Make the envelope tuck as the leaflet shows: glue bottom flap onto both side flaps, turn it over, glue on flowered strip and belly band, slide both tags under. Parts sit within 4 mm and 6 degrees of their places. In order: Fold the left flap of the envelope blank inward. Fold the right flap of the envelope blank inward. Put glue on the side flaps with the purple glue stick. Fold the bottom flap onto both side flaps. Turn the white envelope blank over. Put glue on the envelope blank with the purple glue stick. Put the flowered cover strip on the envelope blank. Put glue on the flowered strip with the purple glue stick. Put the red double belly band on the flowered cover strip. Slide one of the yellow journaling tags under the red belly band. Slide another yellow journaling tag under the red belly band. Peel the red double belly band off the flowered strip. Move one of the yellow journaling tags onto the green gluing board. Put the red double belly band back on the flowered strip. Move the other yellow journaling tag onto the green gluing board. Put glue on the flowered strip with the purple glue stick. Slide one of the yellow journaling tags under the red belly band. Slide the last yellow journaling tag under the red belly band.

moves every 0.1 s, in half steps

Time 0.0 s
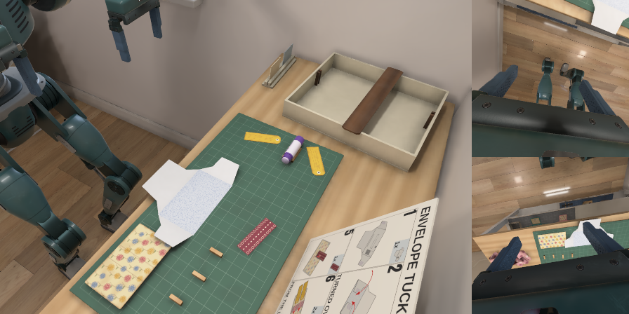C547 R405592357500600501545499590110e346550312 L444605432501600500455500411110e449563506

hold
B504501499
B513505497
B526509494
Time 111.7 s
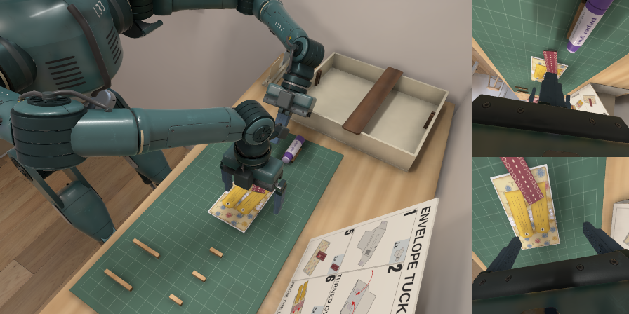C547 R508653359504600499586496448110e439578331 L522647395470581449585498447000e508600492

hold
hold
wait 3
R507502524500546500500 L521496539510500494540e498478513
R515504547500590500500 L542490575519500489540
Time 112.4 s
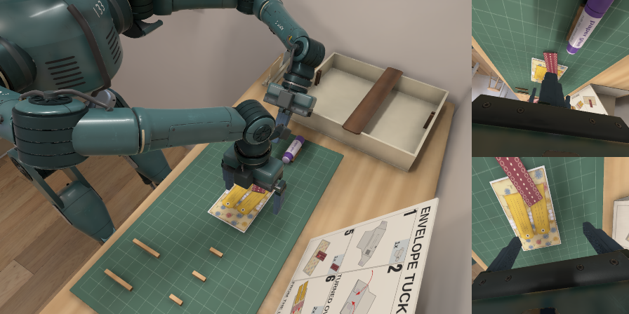C547 R508653361504600499578497437110e440578332 L524647398471583452584499446000e508598493

R517504555500606500500 L551486591520498487540
R518504552500606500500 L547490584522500489537
R520506556500608500500 L529494551515500493500
R520508560500602500500
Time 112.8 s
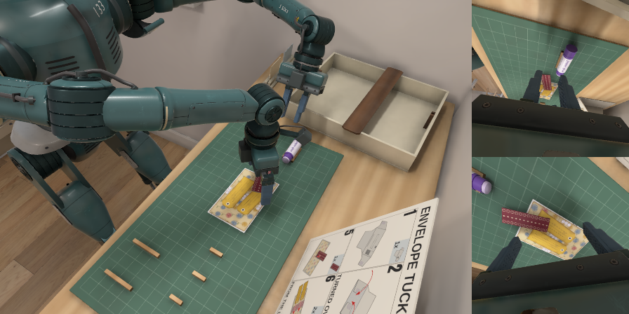C547 R512654373501600497508497400110e446579345 L533645415478591464585499447035e506594499

R519514558499572498500 L501500502
R516516549499536498500
R509510530500514500500
hold
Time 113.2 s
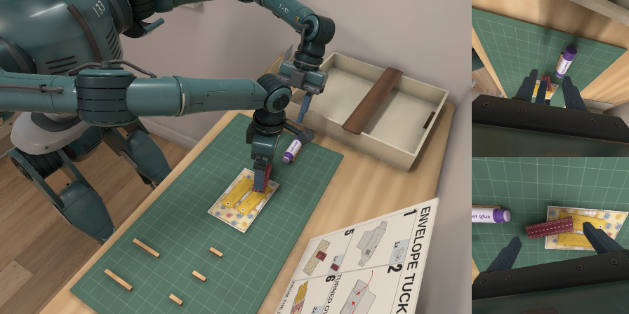C547 R516657384499600497473497404110e450583355 L533645415478591464585500447045e506594499

hold
hold
R498518501500498500500
R497532502
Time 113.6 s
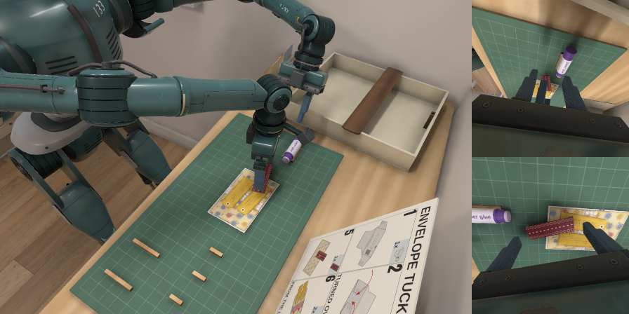C547 R516658384499600497473497404110e450583355 L533645415478591464585500447045e506594499

R497534502e501524497
R497526499
R499518498
R502510499
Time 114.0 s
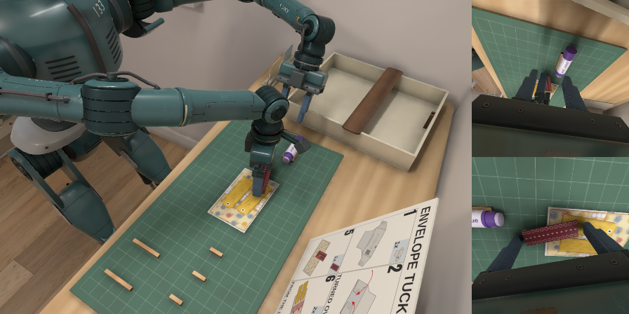C547 R515664384499600497473497404110e450588355 L533645415478591464585500447045e506594499

hold
R500502500
R500500500500498500479
R500500500
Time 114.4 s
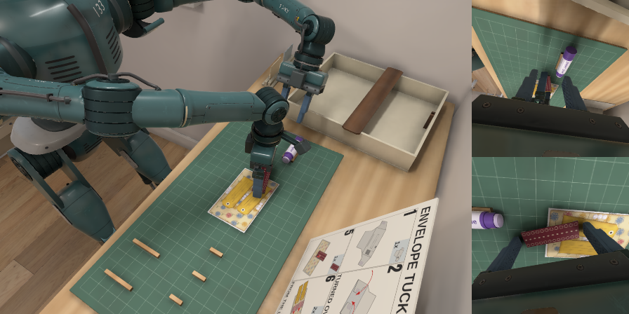C547 R515665384499600497473497404110e450588355 L533645415478591464585500447045e506594499

R500500500500500500500
hold
hold
hold
R500500500500500500493
R500500500500500500504
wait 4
R500478500
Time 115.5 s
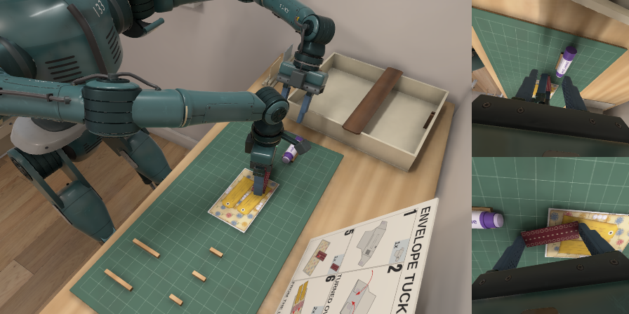C547 R515665384499600497474497404096e450588355 L533645415478591464585500447045e506594499

R497460495500498500500
R473466467500480500500
R448482438500462500500
R437490424501454502500
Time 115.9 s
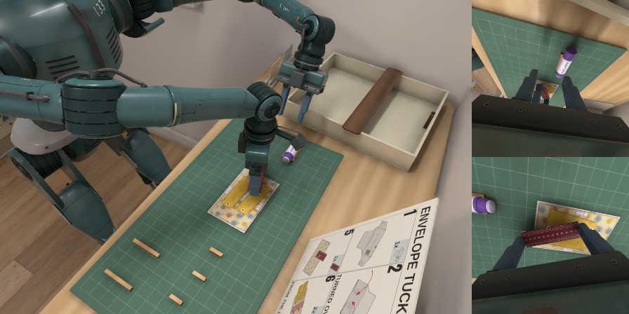C547 R510658377501600496488497401095e446580344 L533645415478591464585500447045e506594499

R434490423501454502500 L498502492501500497497
R437490424501454502500 L485514460512504488500
R436488422501454502500 L472526423523510481500
R436490422501454502500 L465530404530512477500
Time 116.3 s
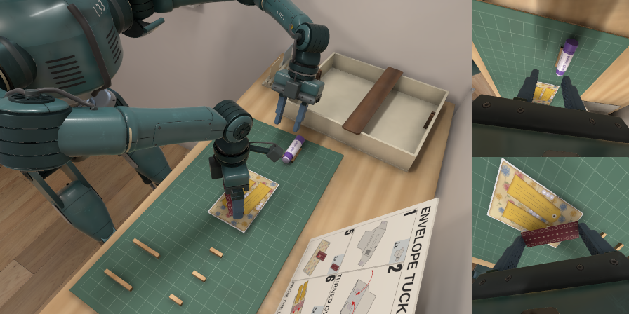C547 R496656360502600497524497403095e434575325 L530648407484595473583498444042e509593491

R436490422500454500500 L464530403529510475500
R437490424500454500500 L467530408528510476500
R437490424500454500500 L468532414524508478500
R437490424499454503500e421492448 L474534427517506485500e495498400
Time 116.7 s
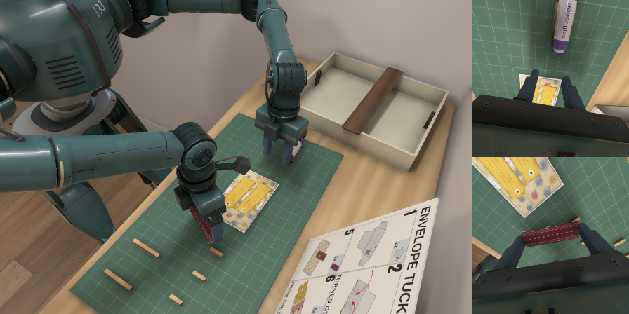C547 R482653343504600498556497417095e417573310 L522655386500600494578496437042e512592463

R437490424498452501500e421494455 L480534444
R437490424500452500500e416500458 L488520470501500497500
R441492431501458502500
R462494457500474500500 L500500500
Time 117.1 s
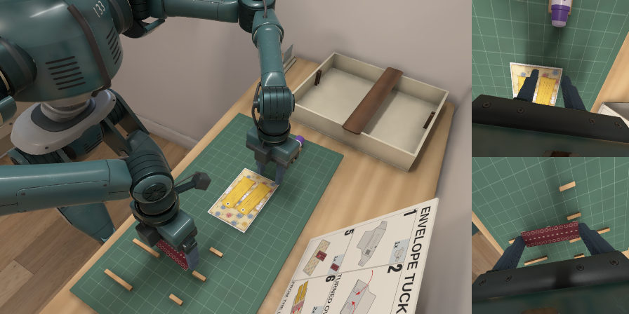C547 R468651326505600500581496441095e399572300 L519659378503600498577496436042e511593454

R487498487498490501500
hold
hold
L500516500501500502497
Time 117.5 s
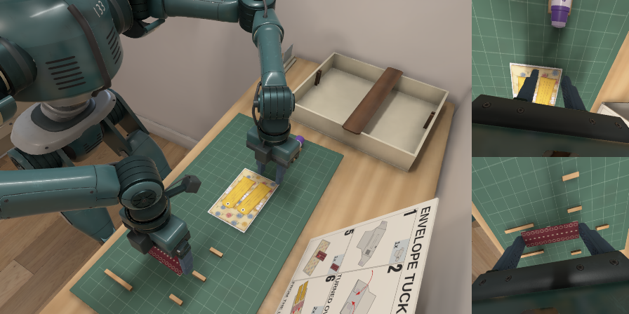C547 R466651325504600499584496445096e397573300 L519659378503600497577496437042e511593454

L501530502
L501528502
L500516500
L494508494
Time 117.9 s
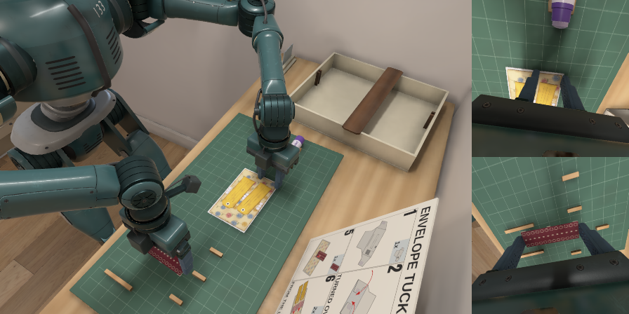C547 R466651325504600499583496445096e397573300 L520664379502600498577497437039e511596453

L490504487
L488502484
L488502484
L489502486
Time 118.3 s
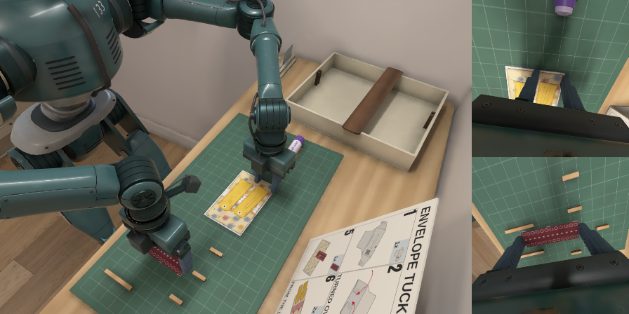C547 R466651325504600499583496445096e397573300 L517665376502600498577497436039e510596450

L489502486
hold
L496502498
L500502500500500500492
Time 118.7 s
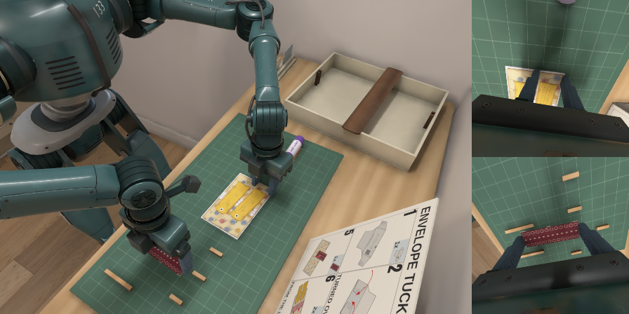C547 R466651325504600499583496445096e397573300 L516665374502600498577497437038e509596449

hold
hold
L500500500
hold
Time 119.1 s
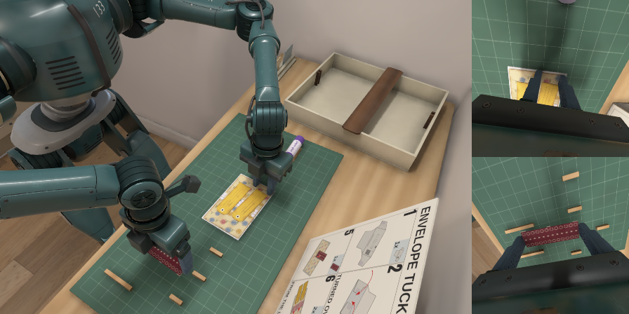C547 R466651325504600499583496445096e397573300 L516665374502600498577497436031e509596449

hold
hold
L500496500
L500490500499500498509
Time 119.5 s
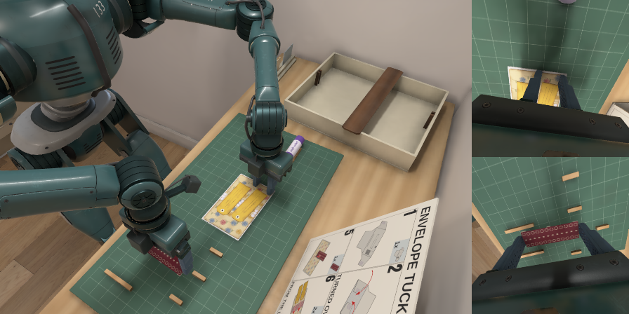C547 R466651325504600499583496445096e397573300 L516665374502600498577497436031e509596449

L500492496
L499496491500502500500
L497500488
L495500489500504500500
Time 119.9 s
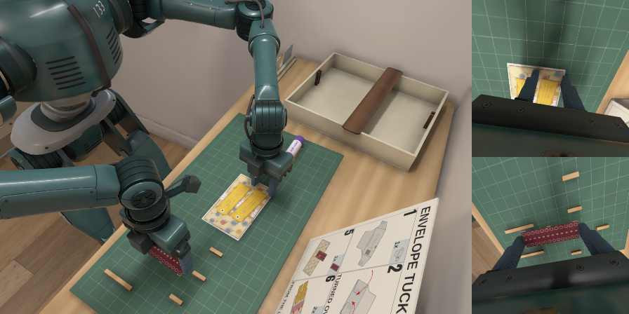C547 R466651325504600499583496445096e397573300 L515663372503600498577496436040e509596447

hold
hold
L502504499
L502508499
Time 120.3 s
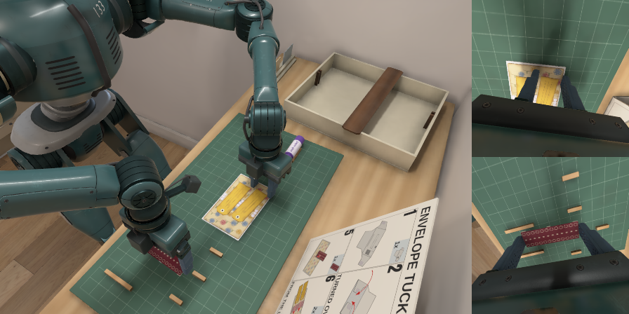C547 R466651325504600499583496445096e397573300 L515663372503600497576496435040e509596447

L500508500
L500506500
L500504500
hold
L500504500500500500491
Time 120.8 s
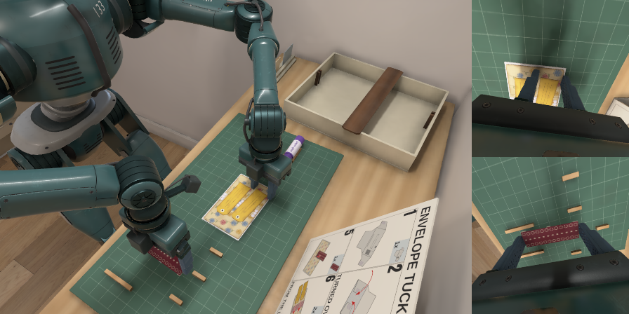C547 R466651325504600499583496445096e397573300 L515665371503600497576496435040e509597447

hold
hold
hold
hold
hold
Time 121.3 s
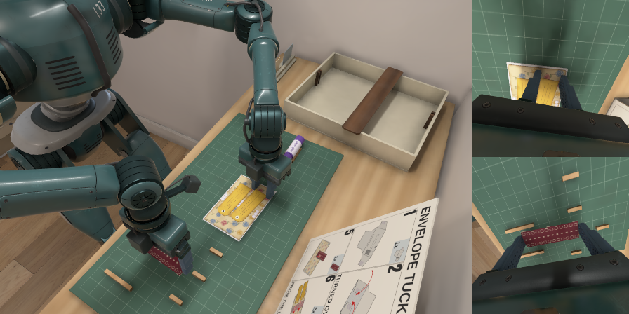C547 R466651325504600499583496445096e397573300 L515665371503600498576496435033e509597447

L503490501
L506480501500498500500
L517480508500496500500
L534488517501494502500
